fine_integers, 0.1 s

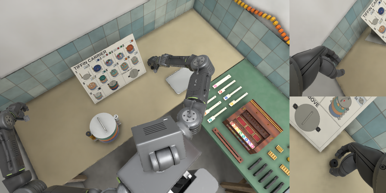R 525 -477 823, 0 0 -100, 100 -7 0, 40, tips 13 13 104, 20 65 106, 6 65 105, -9 34 55, -18 33 50. L 654 272 1130, 0 0 -100, -91 43 0, 24, tips 13 -21 104, 17 -57 105, 4 -58 105, -10 -58 102, -23 -60 92. Base. Camera 58 63 2026, 26 -26 -93, -71 -71 0
52512,-47722,82265,-22986,-21405,-59,3952,1291,1330,10435,1975,6537,10559,557,6548,10498,-852,3410,5546,-1824,3261,4986,65354,27187,113038,16818,-26476,-5,2418,1316,-2070,10411,1744,-5741,10542,366,-5754,10520,-1033,-5832,10207,-2267,-5982,9184,0,0,0

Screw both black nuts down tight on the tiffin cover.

52500,-47722,81591,-22999,-21417,-41,3952,1280,1328,10434,1973,6541,10557,555,6552,10495,-854,3413,5560,-1784,3257,4920,65331,27189,113046,16812,-26469,17,2433,1313,-2077,10411,1746,-5737,10543,368,-5765,10523,-1035,-5824,10230,-2283,-5921,9186,4,-3,0
